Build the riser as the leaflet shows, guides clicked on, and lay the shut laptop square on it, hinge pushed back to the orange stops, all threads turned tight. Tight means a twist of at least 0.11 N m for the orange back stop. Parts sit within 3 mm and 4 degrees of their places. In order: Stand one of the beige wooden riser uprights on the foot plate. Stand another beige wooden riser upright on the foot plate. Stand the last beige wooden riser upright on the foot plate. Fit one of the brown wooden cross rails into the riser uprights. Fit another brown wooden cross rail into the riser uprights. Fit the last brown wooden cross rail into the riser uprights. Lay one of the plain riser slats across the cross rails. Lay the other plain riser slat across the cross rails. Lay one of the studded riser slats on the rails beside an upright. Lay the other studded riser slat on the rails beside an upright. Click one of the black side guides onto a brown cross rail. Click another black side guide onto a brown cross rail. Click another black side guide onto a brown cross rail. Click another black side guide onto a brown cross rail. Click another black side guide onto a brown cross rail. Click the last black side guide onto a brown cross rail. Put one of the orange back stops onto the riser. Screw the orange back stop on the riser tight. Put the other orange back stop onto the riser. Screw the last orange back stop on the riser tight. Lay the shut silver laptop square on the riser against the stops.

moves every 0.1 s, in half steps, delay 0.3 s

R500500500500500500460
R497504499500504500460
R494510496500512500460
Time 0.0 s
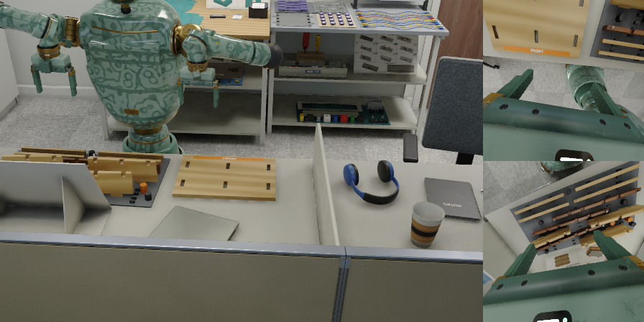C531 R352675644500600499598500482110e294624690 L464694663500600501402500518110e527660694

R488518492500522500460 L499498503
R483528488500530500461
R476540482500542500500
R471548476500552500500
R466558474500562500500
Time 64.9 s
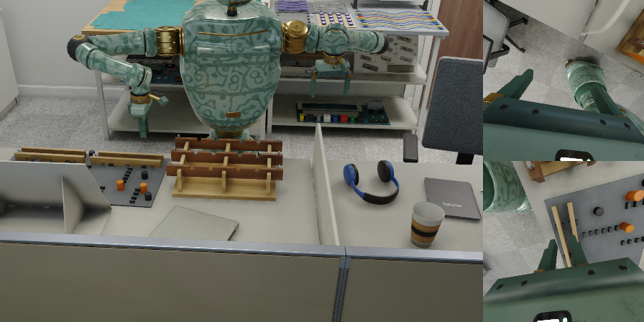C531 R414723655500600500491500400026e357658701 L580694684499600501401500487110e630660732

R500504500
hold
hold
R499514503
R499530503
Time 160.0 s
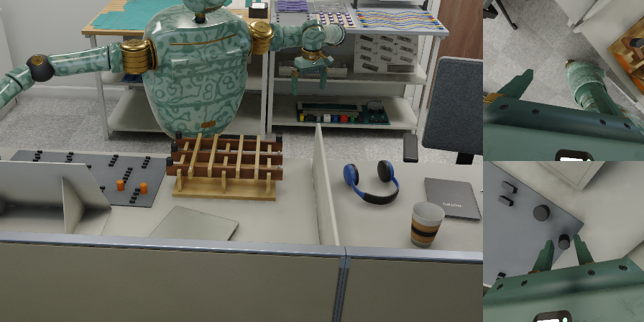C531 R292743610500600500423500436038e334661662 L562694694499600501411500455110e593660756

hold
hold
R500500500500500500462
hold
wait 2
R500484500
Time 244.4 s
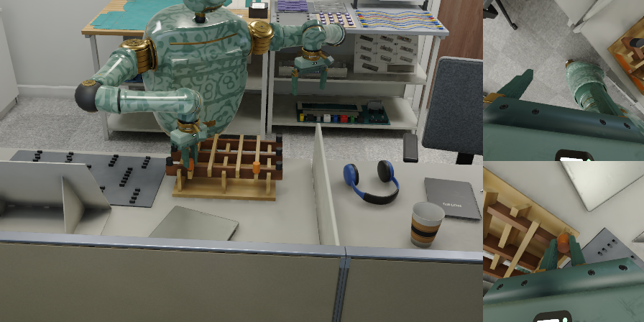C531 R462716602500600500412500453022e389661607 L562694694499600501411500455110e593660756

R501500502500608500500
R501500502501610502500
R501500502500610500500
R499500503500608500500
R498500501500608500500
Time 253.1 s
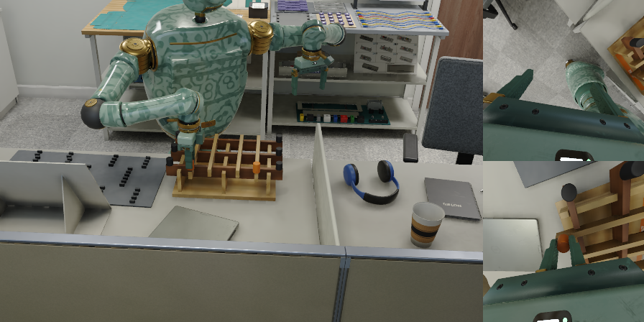C531 R462717602500600500515500599032e391676609 L562694694499600501411500455110e593660756

R499498503500432500500
R498498501502402499500
R500498500502392499500
R500498500500392500500
R500500500500392500500
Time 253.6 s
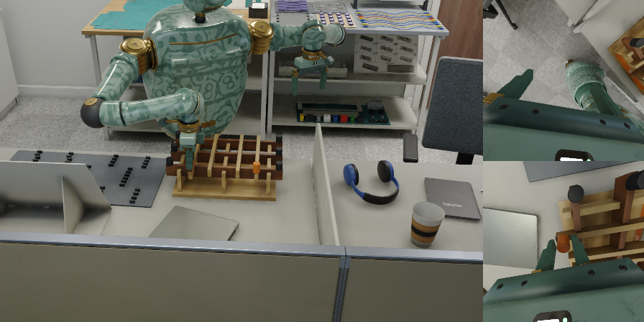C531 R462717602500600500482500598030e390673608 L562694694499600501411500455110e593660756

R498500501502392499500
R498498501502392499500
R499498503502392499500
R501498502502392499500
R500498500501392497500
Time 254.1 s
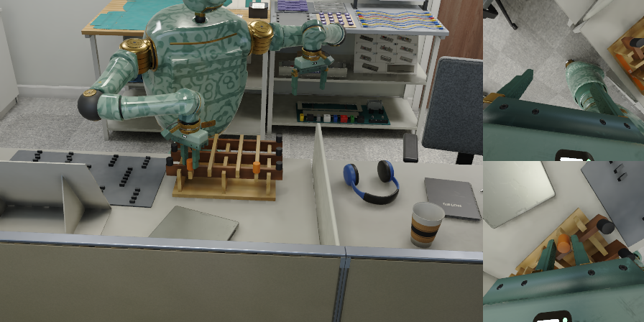C531 R462717602500600500407500538030e390666607 L562694694499600501411500455110e593660756

R500498500501392497500
R498500501500390500500
R499500503500390500500
R499498503502392499500
R500498500502392499500
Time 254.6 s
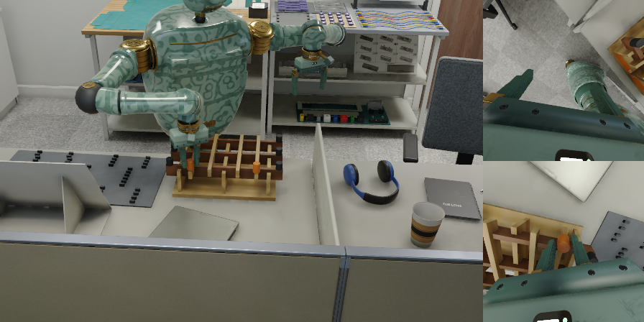C531 R462717602500600500418500442030e390660607 L562694694499600501411500455110e593660756

R500500500501392497500
R498500501501392497500
R498498501500392500500
R500498500500392500500
R501498502502392499500
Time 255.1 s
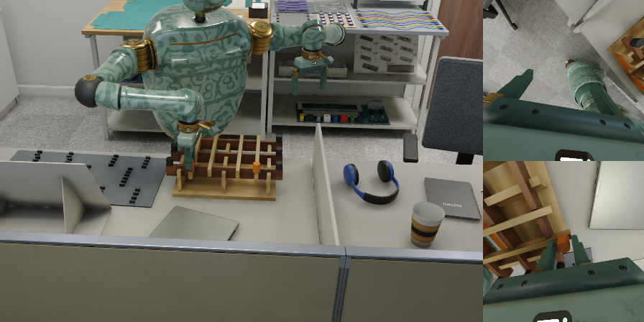C531 R462717602500600500505500400030e390655607 L562694694499600501411500455110e593660756

R500498500502390499500
R498500501502390499500
R498500501500392500500
R500498500500392500500
R500498500502392499500
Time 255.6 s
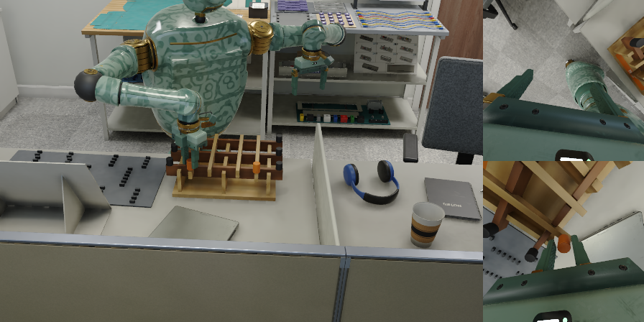C531 R462717602500600500588500452030e391650607 L562694694499600501411500455110e593660756

R500498500502416499500
R498500501500458500500
hold
hold
R500498500
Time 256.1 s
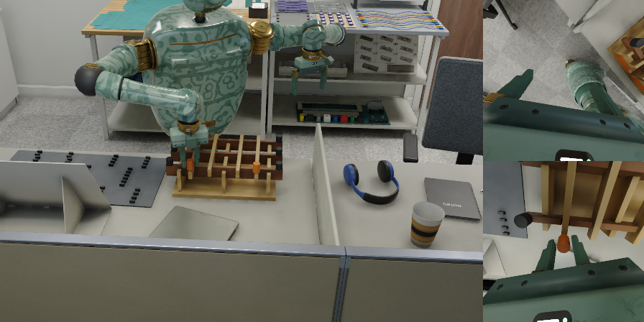C531 R462717602500600500593500537030e391647607 L562694694499600501411500455110e593660756

hold
R500498500500500500485
hold
hold
hold
R499500503500508500500
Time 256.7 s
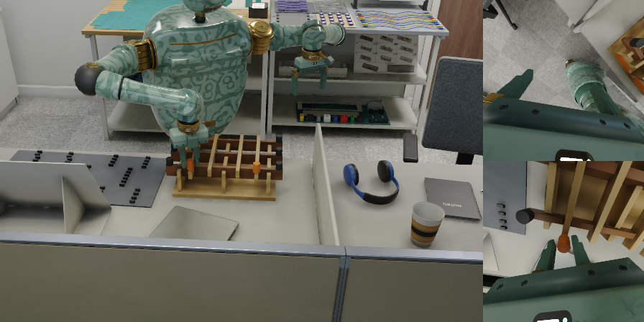C531 R462717602500600500593500537022e391647607 L562694694499600501411500455110e593660756

R499500503500544500500
R499500503500584500500
R500500500500604500500
R500500500498608501500
R499500503498610501500
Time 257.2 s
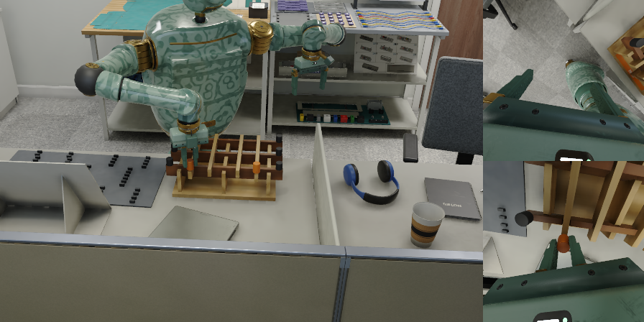C531 R462717602500600500599500516022e391648607 L562694694499600501411500455110e593660756

R499500503498610501500
R498500501498608501500
R499500503498608501500
R501500502498610501500
R501500502498608501500
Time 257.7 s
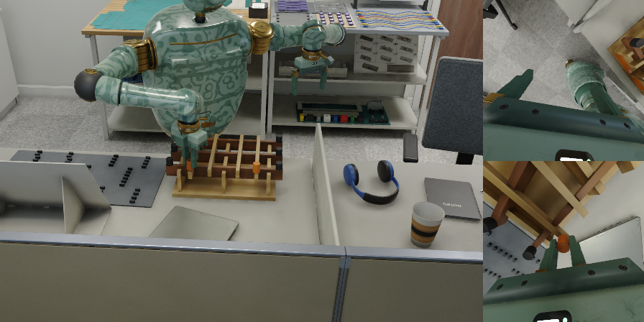C531 R462717602500600500566500425022e390653607 L562694694499600501411500455110e593660756

R501500502498608501500
R499500503498608501500
R499500503498608501500
R501500502498608501500
R501500502498610501500
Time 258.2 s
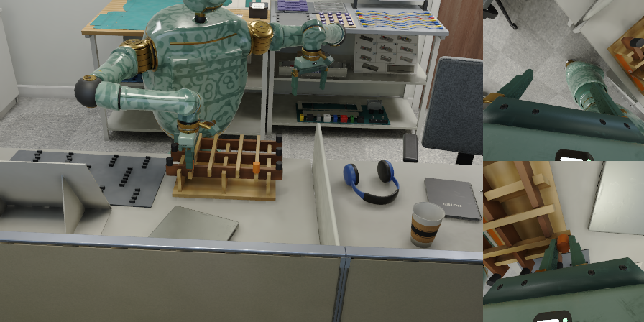C531 R462717602500600500472500404022e390658607 L562694694499600501411500455110e593660756

R501500502500610500500
R498500501500608500500
R498500501500608500500
R501500502500608500500
R501500502498608501500
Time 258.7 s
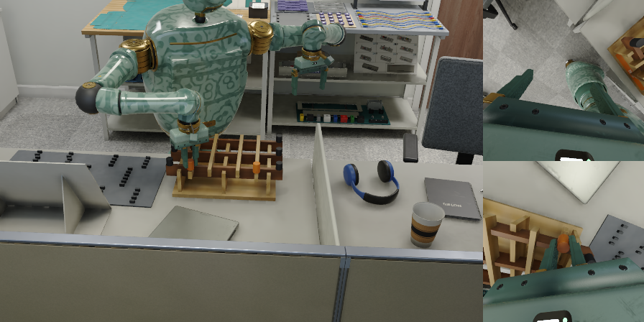C531 R462717602500600500404500472022e389664607 L562694694499600501411500455110e593660756

R501500502500608500500
R500500500500610500500
R498500501501610502500
R498500501500608500500
R500500500500608500500
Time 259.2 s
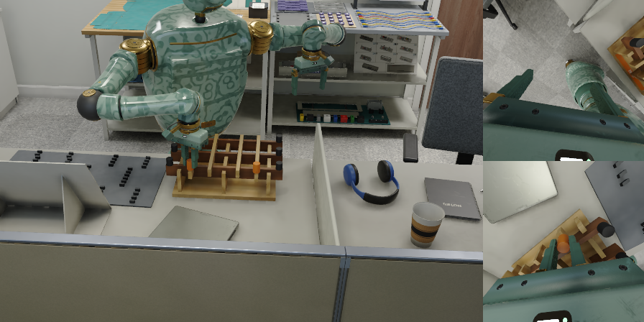C531 R462717602500600499425501566022e390670608 L562694694499600501411500455110e593660756

R501500502500602500500
R501500502500564500500
R501498502500522500500
hold
R498500501500500500500
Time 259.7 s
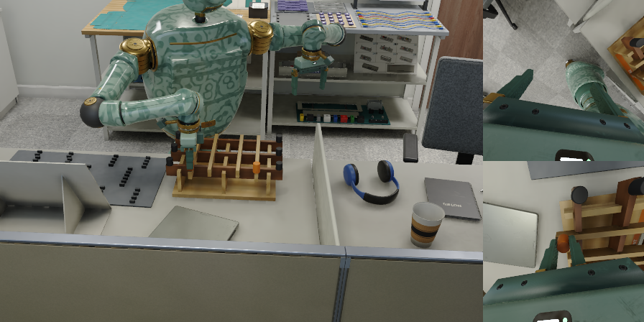C531 R462717602500600500511500599022e391676609 L562694694499600501411500455110e593660756

R498500501500500500510
R500500500500500500508
hold
hold
R499498503500492500500
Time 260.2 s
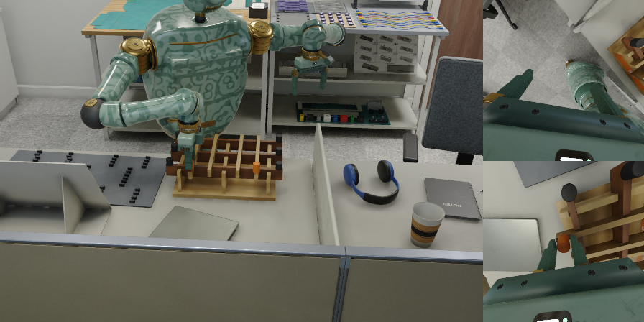C531 R462717602500600500514500599030e391676609 L562694694499600501411500455110e593660756

R499498503500456500500
R498498501502416499500
R500498500502396499500
R500498500502392499500
R500498500500390500500
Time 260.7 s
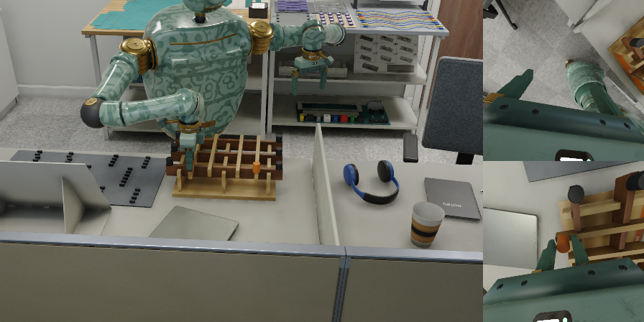C531 R462717602500600500483500599030e390674608 L562694694499600501411500455110e593660756

R500500500500390500500
R499500503502392499500
R498498501502392499500
R500498500501392497500
R501498502501392497500
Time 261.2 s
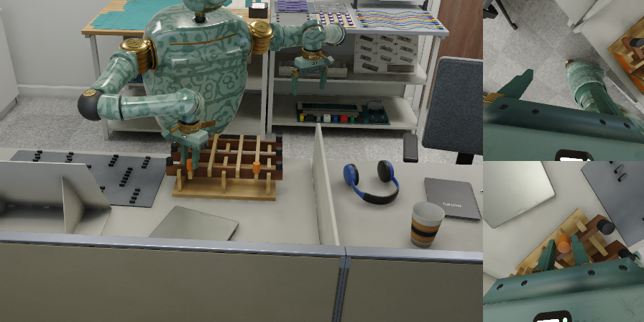C531 R462717602500600500407499538030e390667607 L562694694499600501411500455110e593660756

R499498503502392499500
R498498501500392500500
R500500500500392500500
R500500500502390499500
R500498500502390499500
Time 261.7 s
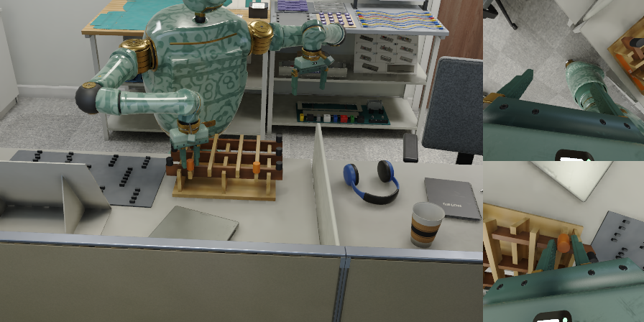C531 R462717602500600500418500442030e390661607 L562694694499600501411500455110e593660756

R498498501501392497500
R499498503501392497500
R498498501502392499500
R500498500500392500500
R500500500500392500500
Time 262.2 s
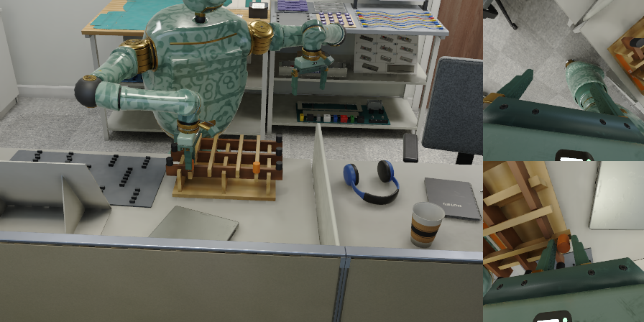C531 R462717602500600500506500400030e390655607 L562694694499600501411500455110e593660756

R501500502502392499500
R498498501502392499500
R500498500501390497500
R498498501502392499500
R500498500500392500500
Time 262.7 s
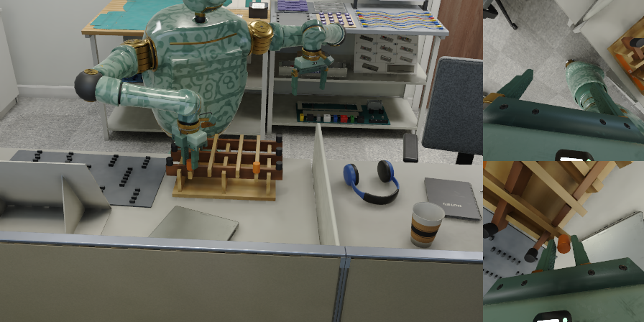C531 R462717602500600500587500451030e391651607 L562694694499600501411500455110e593660756

R500500500500398500500
R500500500500436500500
R498500501500476500500
hold
hold
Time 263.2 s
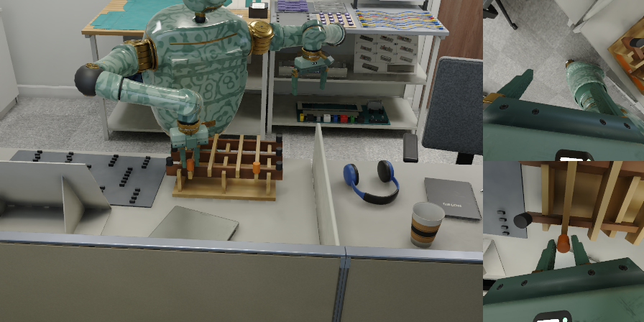C531 R462717602500600500593500536030e391647607 L562694694499600501411500455110e593660756

R500498500500502500486
hold
hold
hold
R501498502500508500500
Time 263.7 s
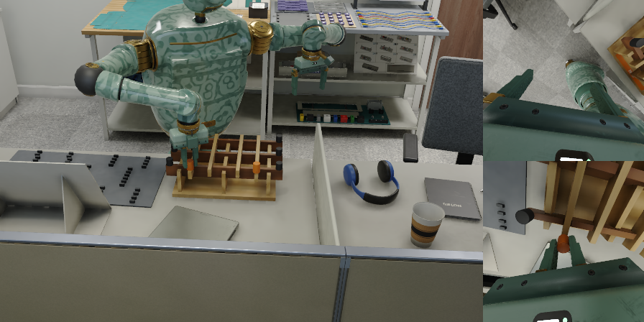C531 R462717602500600500593500537022e391647607 L562694694499600501411500455110e593660756

R501498502500544500500
R499500503500584500500
R498500501500604500500
R498500501500608500500
R498500501498610501500
R501500502498610501500
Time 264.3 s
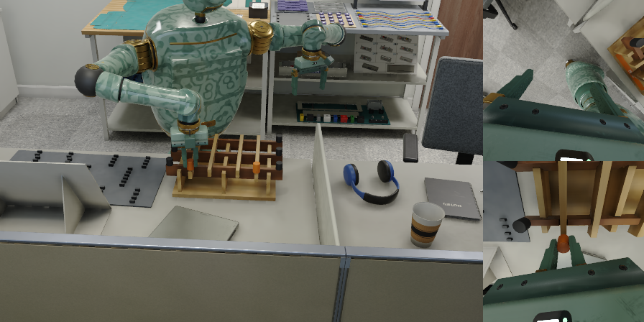C531 R462717602500600500600500497022e391649607 L562694694499600501411500455110e593660756

R501500502498608501500
R501500502498608501500
R498500501500610500500
R498500501500610500500
R499500503498608501500
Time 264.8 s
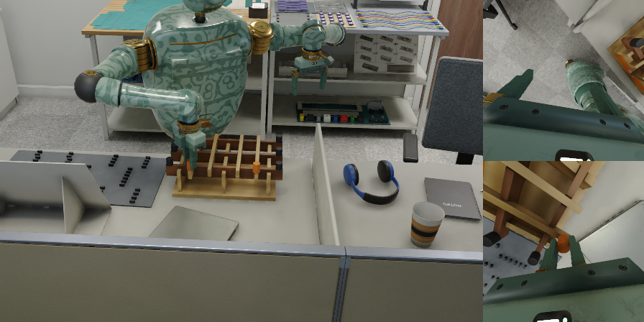C531 R462717602500600500551500414022e390654607 L562694694499600501411500455110e593660756

R501500502498608501500
R501500502500608500500
R501500502500608500500
R501500502498608501500
R501500502498608501500
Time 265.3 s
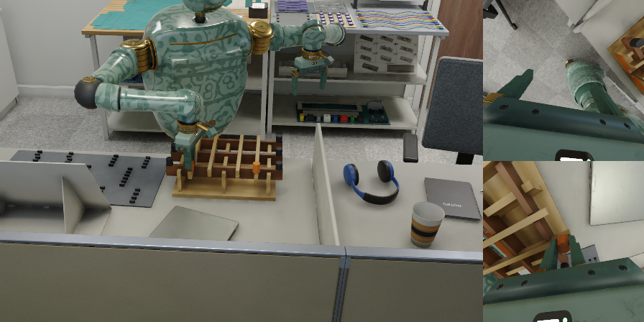C531 R462717602500600500454500411022e389659607 L562694694499600501411500455110e593660756

R501500502500610500500e500514500
R498500501500610500500
R498500501500608500500
R501500502500608500500
R501500502501608502500
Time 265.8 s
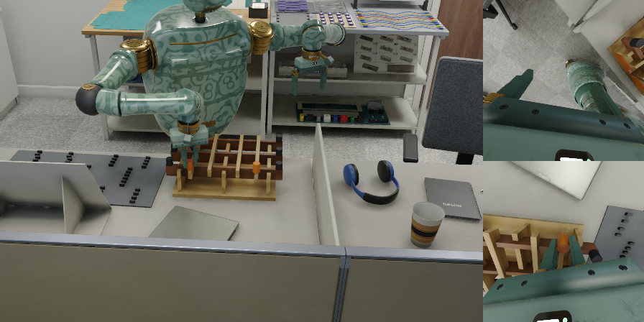C531 R462717602500600500400500492022e389664607 L562694694499600501411500455110e593660756

R501500502500610500500
R500500500500610500500
R500500500500610500500
R500500500498610501500
R500500500498604501504
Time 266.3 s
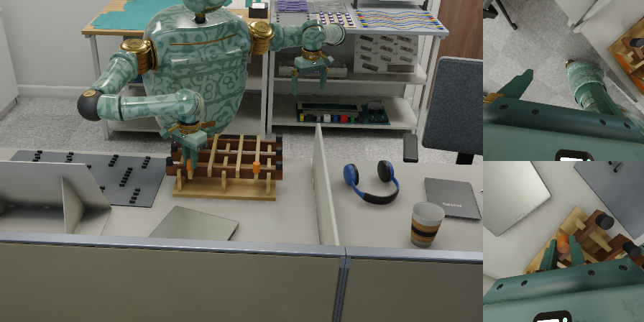C531 R462718602500600500439500579022e390670608 L562694694499600501411500455110e593660756

R500500500500566500500
R498500501500526500500
hold
R500500500500500500504
hold
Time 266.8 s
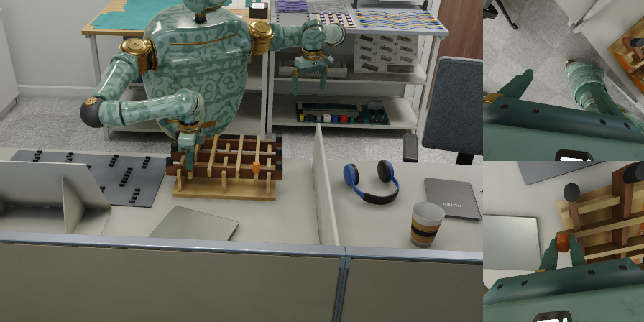C531 R462718602500600500514500599022e391675608 L562694694499600501411500455110e593660756

hold
hold
R498498501500500500540 L500500500500500500475
R498498501500500500540
R500500500500500500540
R501500502500500500523
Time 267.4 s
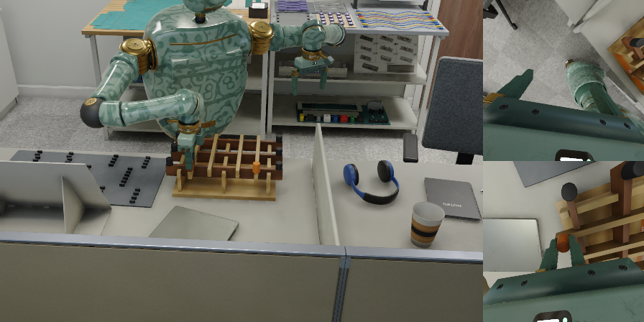C531 R462718602500600500514500599033e391675608 L562694694499600501411500455090e593660756

hold
hold
R498496501 L499498498
R500478500 L499492487498500501500
R502456499500498500500 L499486474496498500500
